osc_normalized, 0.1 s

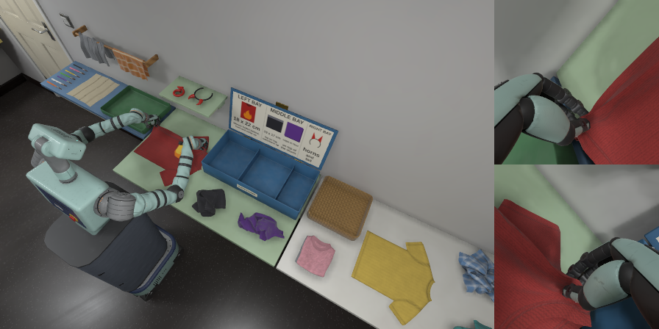R 653 -184 56, 3 0 -100, 100 0 3, 0, tips 13 35 103, 20 46 104, 4 48 105. L 654 188 55, 2 1 -100, -100 0 -2, 0, tips 13 -37 102, 18 -49 105, 2 -46 103. Base. Camera -81 -924 1385, 48 28 -83, 51 -86 1

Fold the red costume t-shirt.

[-0.009, -0.001, 0.084, 0.002, -0.025, 0.000, 1.00, 0.000, 0.000, 0.000, 0.000, 0.000, 0.000, 0.000, 0.000, 0.000, -0.010, 0.001, 0.086, 0.001, -0.025, 0.001, 1.00, 0.000, 0.000, 0.000, 0.000, 0.000, 0.000, 0.000, 0.000, 0.000, 0.000, 0.000, 0.000]
